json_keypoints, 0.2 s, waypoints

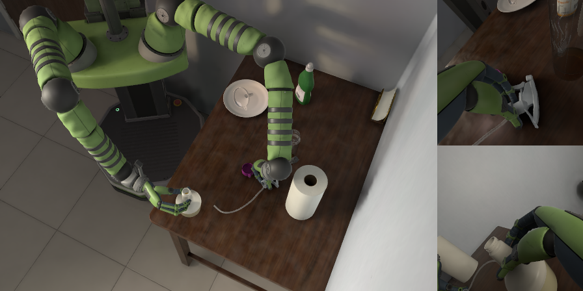R 641 202 106, 3 96 -27, 100 -1 6, 36, tips 15 14 148, 23 64 144, 6 66 143. L 594 505 23, 17 12 -98, 85 48 21, 26, tips 15 -22 147, 24 -62 143, 6 -65 144. Camera 1227 278 1487, -49 4 -87, 13 99 -3
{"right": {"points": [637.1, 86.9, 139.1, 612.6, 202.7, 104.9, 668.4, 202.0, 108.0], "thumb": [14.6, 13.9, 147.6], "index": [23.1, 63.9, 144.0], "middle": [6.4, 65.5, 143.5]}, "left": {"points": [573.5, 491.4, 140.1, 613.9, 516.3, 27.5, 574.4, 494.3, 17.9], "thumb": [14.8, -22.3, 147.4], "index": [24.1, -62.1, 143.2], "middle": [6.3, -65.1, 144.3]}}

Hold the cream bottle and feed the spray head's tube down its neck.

{"right": {"points": [637.0, 86.5, 138.0, 620.0, 202.2, 104.2, 660.8, 201.7, 106.5], "thumb": [16.6, 41.1, 147.2], "index": [20.2, 42.9, 135.6], "middle": [6.0, 54.9, 139.8]}, "left": {"points": [573.8, 491.6, 142.7, 608.0, 512.9, 28.5, 580.9, 497.8, 22.0], "thumb": [16.8, -50.3, 145.0], "index": [20.9, -44.6, 136.4], "middle": [6.2, -51.8, 139.0]}}
